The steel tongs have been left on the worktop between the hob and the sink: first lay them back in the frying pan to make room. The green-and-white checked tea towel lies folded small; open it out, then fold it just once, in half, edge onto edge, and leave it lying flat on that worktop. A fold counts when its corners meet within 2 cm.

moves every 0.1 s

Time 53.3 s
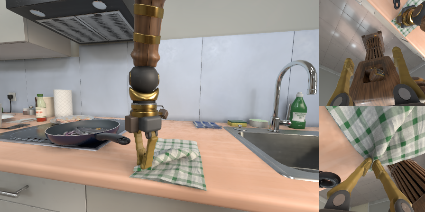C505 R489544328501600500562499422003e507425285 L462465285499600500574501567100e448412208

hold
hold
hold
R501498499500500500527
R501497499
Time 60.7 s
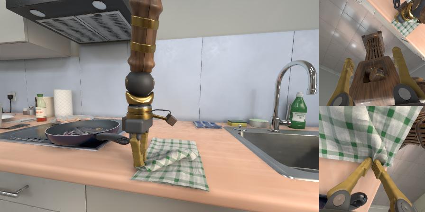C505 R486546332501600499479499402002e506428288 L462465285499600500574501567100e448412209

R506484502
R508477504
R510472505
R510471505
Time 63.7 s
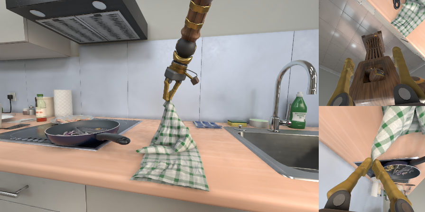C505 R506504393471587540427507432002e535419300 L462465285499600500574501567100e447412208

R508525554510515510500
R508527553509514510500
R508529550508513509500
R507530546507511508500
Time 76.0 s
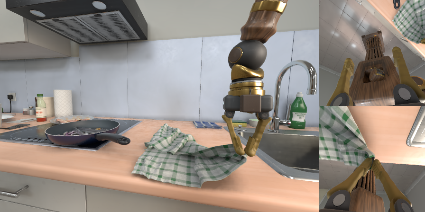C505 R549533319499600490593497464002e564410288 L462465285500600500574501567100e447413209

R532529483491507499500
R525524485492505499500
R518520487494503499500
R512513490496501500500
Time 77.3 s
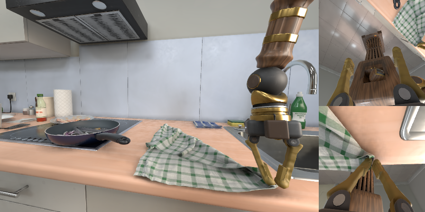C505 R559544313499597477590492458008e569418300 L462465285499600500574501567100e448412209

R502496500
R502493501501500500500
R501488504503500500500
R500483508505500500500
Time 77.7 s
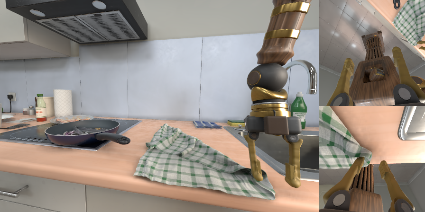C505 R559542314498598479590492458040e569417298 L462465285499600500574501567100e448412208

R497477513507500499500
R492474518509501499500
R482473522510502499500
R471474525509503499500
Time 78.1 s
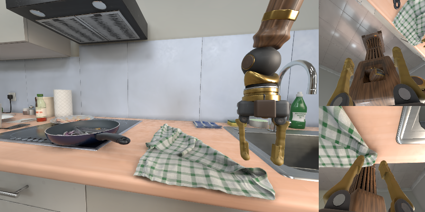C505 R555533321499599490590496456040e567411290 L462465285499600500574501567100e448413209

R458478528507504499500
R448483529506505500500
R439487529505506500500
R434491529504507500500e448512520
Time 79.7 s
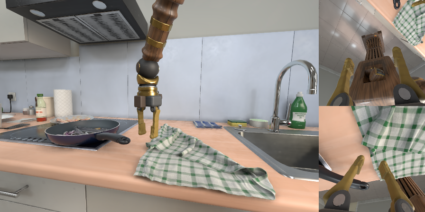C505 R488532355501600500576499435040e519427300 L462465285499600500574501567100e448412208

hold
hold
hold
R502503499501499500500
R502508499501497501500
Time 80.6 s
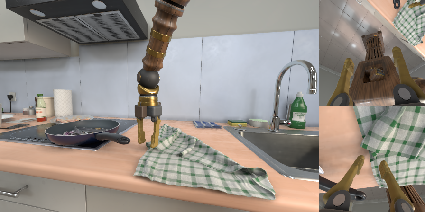C505 R489540355500600500581500441040e519431304 L462465285499600500574501567100e448412208

R502518499
R501512498
hold
hold
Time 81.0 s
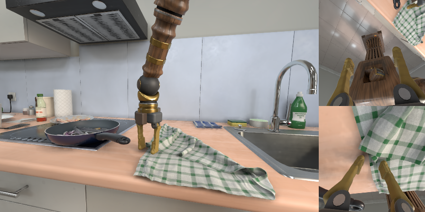C505 R489545355500600500582500443040e518434306 L462465285499600500574501567100e448412208

hold
hold
R502499499501499500460
hold
hold
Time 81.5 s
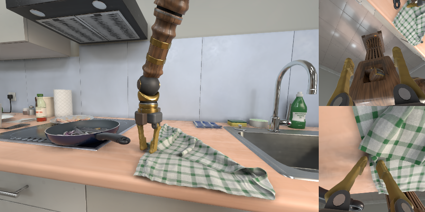C505 R489545355500600501583501444015e518434306 L462465285499600500574501567100e448412208

hold
hold
hold
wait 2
R500494498
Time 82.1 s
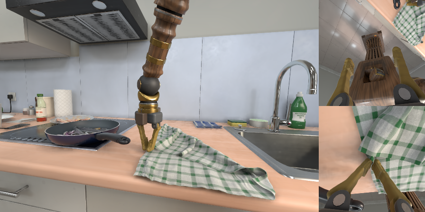C505 R489545355500600501583501444002e518434306 L462465285499600500574501567100e448412208

R498489498
R496480497
R495474497
R495474497
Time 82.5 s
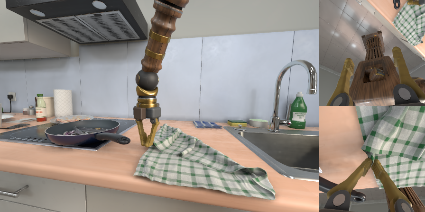C505 R487540354499600501583501444002e518431304 L462465285499600500574501567100e448412208

R496479497
hold
R500494498
R501498499
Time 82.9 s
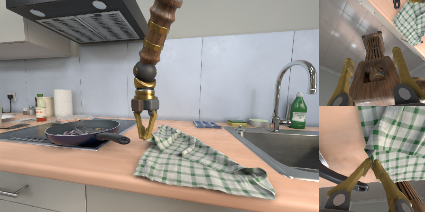C505 R486535354500600501583501444002e519428301 L462465285499600500574501567100e448412209

hold
hold
hold
hold
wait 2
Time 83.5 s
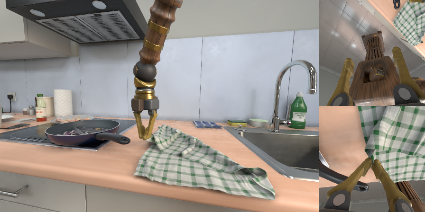C505 R486535354500600501583501444002e519428301 L462465285499600500574501567100e448412208

hold
hold
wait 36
R501496502
R500492506
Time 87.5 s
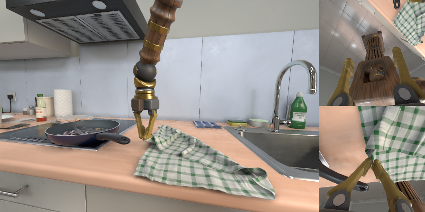C505 R486535354500600501583501444002e519428301 L462465285499600500574501567100e448412208

R499485513
R498478520
R496471528
R495466533499501500500
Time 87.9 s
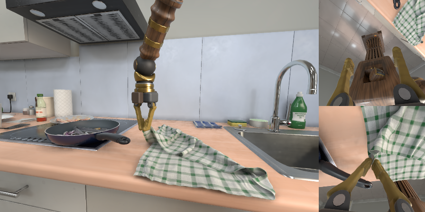C505 R485529360500600501583501444002e520429303 L462465285499600500574501567100e448412208

R496463537
R499462537500500500500
R506462537502500500500
R515463536503500500500
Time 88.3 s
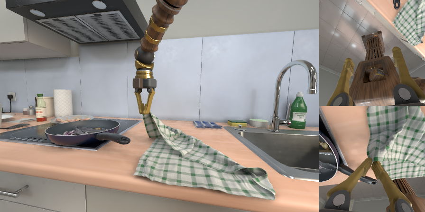C505 R483515375500600500582500443002e521433308 L462465285499600500574501567100e448412208

R527465535505500501500
R537467534506500501500
R545468533507500502500
R550469532508500502500
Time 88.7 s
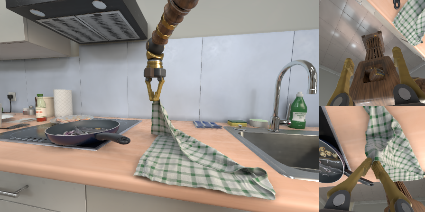C505 R494504388498600506582505443002e528434312 L462465285500600500574501567100e448412208

R552470532508500502500
R552471531509500501500
R554476530508500500500
R555482528508500500500
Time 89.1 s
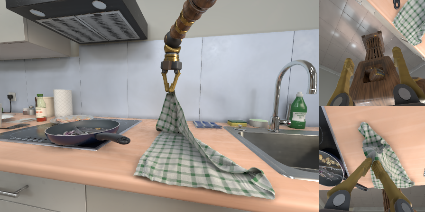C505 R511494400496599515582512444002e538433316 L462465285500600500574501567100e448412208

R557491526508501500500
R559499524508501499500
R561508522507501498500
R563513520507500497500
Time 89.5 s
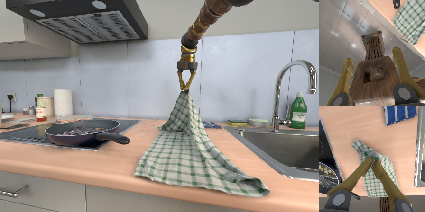C505 R531492410497597523582516445002e548436319 L462465285500600500574501567100e448412208

R563517519507500497500
R562519518507501497500
R559520517507501497500
R555523516508501497500
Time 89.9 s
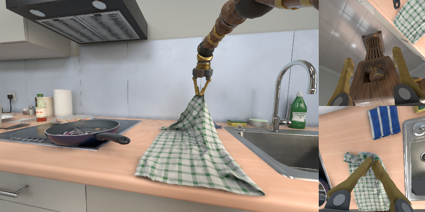C505 R552499419500595530582517446002e558441323 L462465285500600500574501567100e448412208

R549526514508500497500
R544528513508500497500
R540530511508501497500
R538531511508501496500
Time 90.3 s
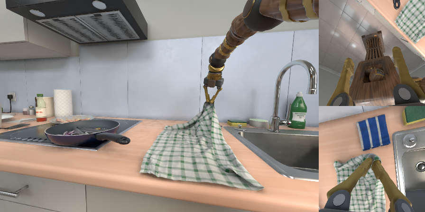C505 R568509425503592539583520447002e565447326 L462465285500600500574501567100e448412208

R537532510509501496500
R536532509508501496500
R532532508508501497500
R528531506507500498500
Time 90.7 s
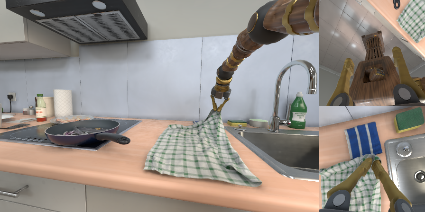C505 R580521430507588547583521448002e570454328 L462465285499600500574501567100e448412208

R522529503505500498500
R516528499
R509527496
R504526495
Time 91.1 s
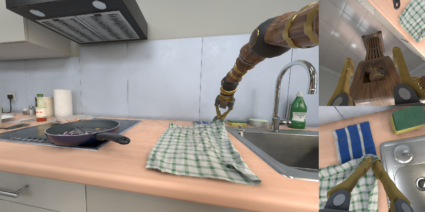C505 R586532432509586550583521449002e573462330 L462465285499600500574501567100e448412208

R501522493
R500518493
R500513493
R500508494
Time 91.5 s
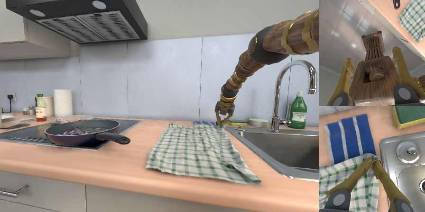C505 R587539432509586550583521449002e573465331 L462465285499600500574501567100e448412208

R500503494
hold
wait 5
R500497495
hold
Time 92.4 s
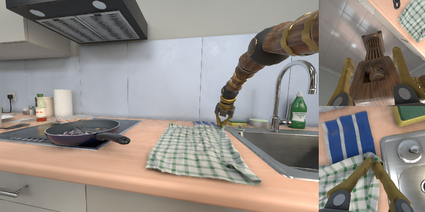C505 R586541432509586550583521449002e573466331 L462465285499600500574501567100e448412208

hold
hold
R501498496500500500524
R501497496
R501496495
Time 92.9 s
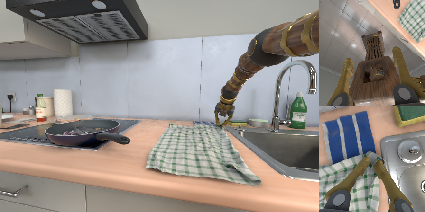C505 R586541432509586550583521449024e573466331 L462465285499600500574501567100e448412208

R500494494
R499491492499500500500
R497487488497499500500
R494482484495498500500
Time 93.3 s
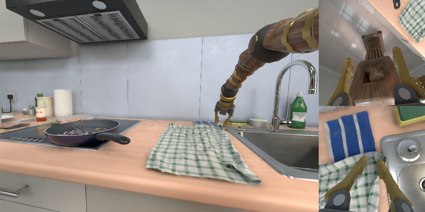C505 R585538430508587548584520449026e573464331 L462465285499600500574501567100e448412208

R491477478492497500500
R487474471489496500500
R483475463487495501500
R479479456486494501500
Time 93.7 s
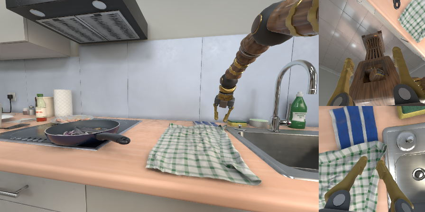C505 R580531421505593537586515451026e572454328 L462465285499600500574501567100e448412208

R474485448485494501500e487473491
R471491441485493501500
R468496436485493501500
R467499432484493501500
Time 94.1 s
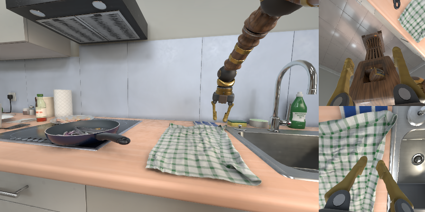C505 R570528402502598521590508457026e571440321 L462465285499600500574501567100e448413209

R465501431484493500500
R465502431485493501500
R466504433488493501500
R468506435490493501500
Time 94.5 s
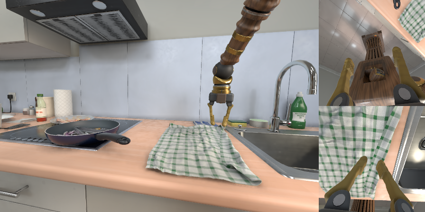C505 R560529382500600507593502463026e567429313 L462465285499600499574501567100e448413209

R470508437493494500500
R471510440495495500500e478488491
R472511442497495500500
R473511444498495500500
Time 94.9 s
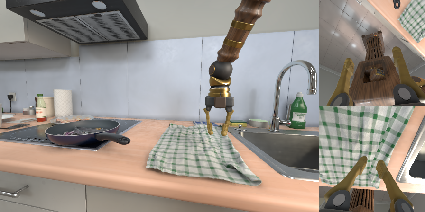C505 R548533358500600501595500469026e562421306 L462465285499600500574501567100e448413209

R476510450499496500500
R480508457500497501500
R486506468500498501500
R491504478
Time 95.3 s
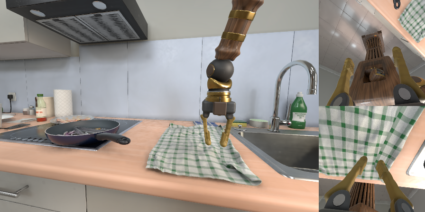C505 R541536345500600501596500473026e557417301 L462465285499600500574501567100e448413209

hold
hold
R501500498
hold
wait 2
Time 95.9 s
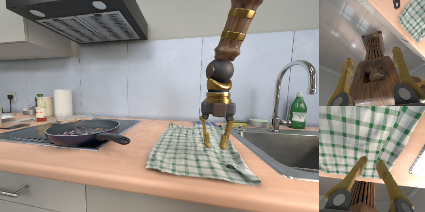C505 R540536343500600501596501473026e556417300 L462465285499600500574501567100e448412208

hold
R503499499
hold
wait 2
R502501499500499499481
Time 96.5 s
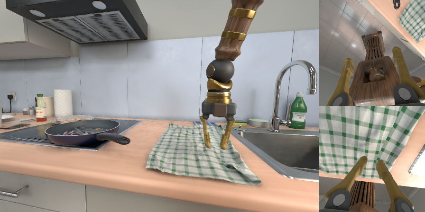C505 R541536343500600501596501473026e556417300 L462465285499600500574501567100e448412208

R502503498
R501506497
R501510495499500499500
R502513494499499498500
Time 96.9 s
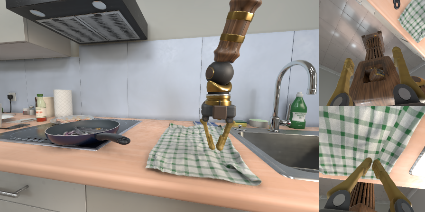C505 R541538342501600500597499474003e554418302 L462465285499600500574501567100e448412208

R502515493499499498500
R502514494500499498500
R502513494500499498500
R502510495500499498500
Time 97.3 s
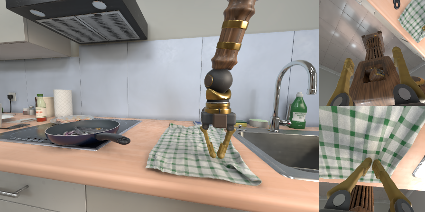C505 R541543340503600499597497475003e551420305 L462465285499600500574501567100e448412208

R501507496
hold
hold
hold
R502499499
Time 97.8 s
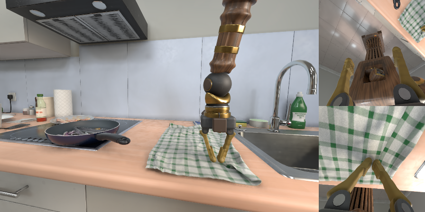C505 R541546340504600499597496476003e549421306 L462465285499600500574501567100e448412208

R502500499
hold
R502501499
hold
hold
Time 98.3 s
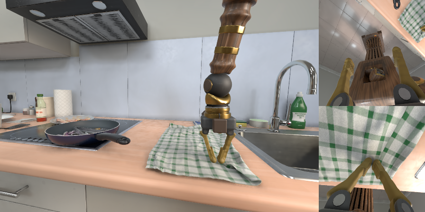C505 R541546340504600499597496476003e549422306 L462465285499600500574501567100e448412208

hold
R515499495500500500540
R529499492500500500540
R536499490500500500540
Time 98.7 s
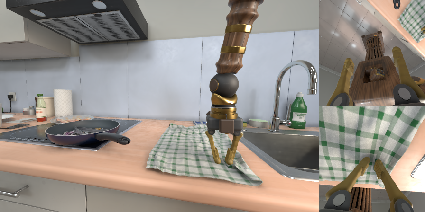C505 R546546338504600499597496475022e552421306 L462465285500600500574501567100e448412208

R533499491500500500540
R521500493500500499540
R511501496500500499540
R505501499500500499530
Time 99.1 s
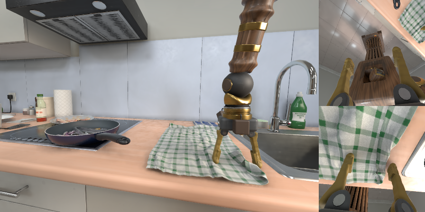C505 R553546336504600499597496475098e557421305 L462465285500600500574501567100e447413209

hold
R502499499
hold
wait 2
R501493500500500500460
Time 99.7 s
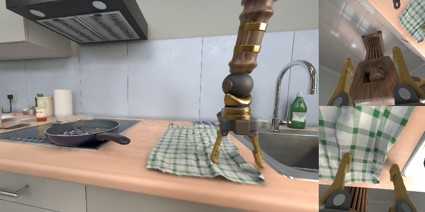C505 R553546336504600499597495475100e557421306 L462465285499600500574501567100e448412208

R501486500500500500460
R500479502500500500460
R498477502500500500460
R496484504500499500460
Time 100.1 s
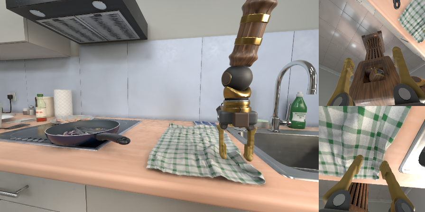C505 R552541337504600499597496475038e558417301 L462465285499600500574501567100e448412209

R494493505500498500469
R493505505
R494512504500498501500
R496516502500498501500
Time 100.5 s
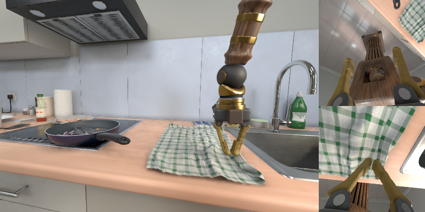C505 R549541339504600499597496477004e557418302 L462465285499600500574501567100e448412209

R498516501
R500513500
R501509499
R502505499
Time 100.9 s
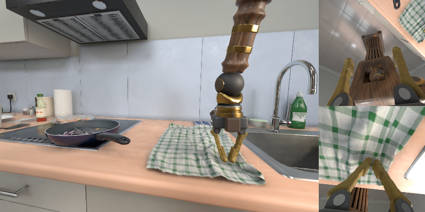C505 R549546340503600499598496479004e556421306 L462465285499600500574501567100e448412208

hold
R502500499
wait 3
R501500499
hold
R502501499
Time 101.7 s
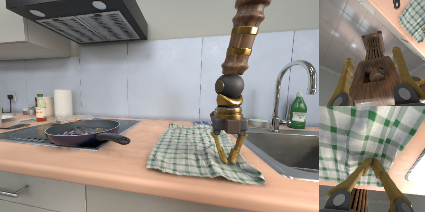C505 R549547339503600499598496479003e556422307 L462465285499600500574501567100e448412208

R502501499
hold
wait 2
R517501495500500500540
R532501492500500500540
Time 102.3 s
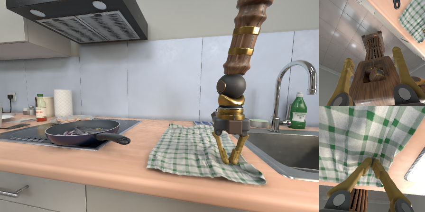C505 R551547339503600499598497479008e557422307 L462465285500600500574501567100e448412209

R538502490500500500540
R534503491500500500540
R523505494500500499540
R513505496499500498540
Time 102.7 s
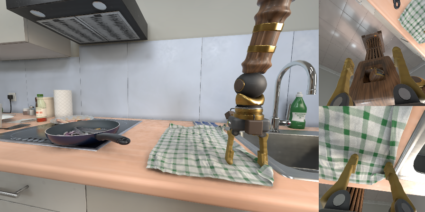C505 R560546337502600500598499479078e565421305 L462465285500600500574501567100e447413209

R506505498499500498526
hold
hold
hold
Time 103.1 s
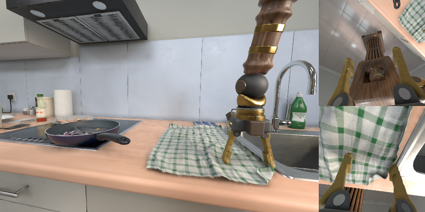C505 R561547337501600500598499479095e566421305 L462465285499600500574501567100e448413209

hold
hold
hold
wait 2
R503494499
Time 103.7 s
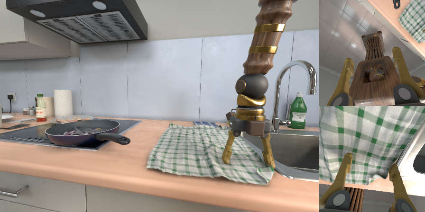C505 R561547337501600500598499479095e566421305 L462465285499600500574501567100e448413209

R504485499
R504477499
R504475498
R503482498
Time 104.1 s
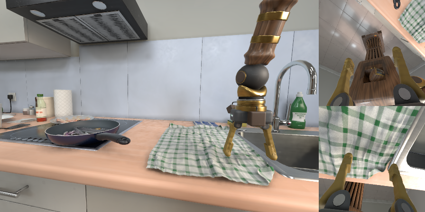C505 R561541337503600499598497479095e566418300 L462465285499600500574501567100e448413209

hold
hold
hold
hold
R501499498500505500460
